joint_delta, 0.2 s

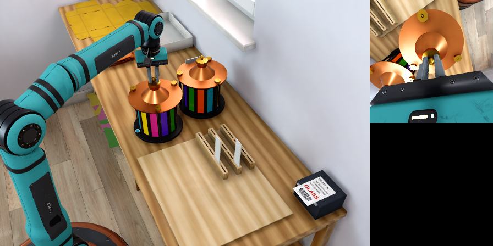R joints -22 -2 92 0 89 -44, 600 213 247, 0 0 -100, -91 41 0, 15. Camera 84 -806 1072, 39 62 -68, 83 -56 -3

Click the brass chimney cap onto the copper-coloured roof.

R500500499500501500486
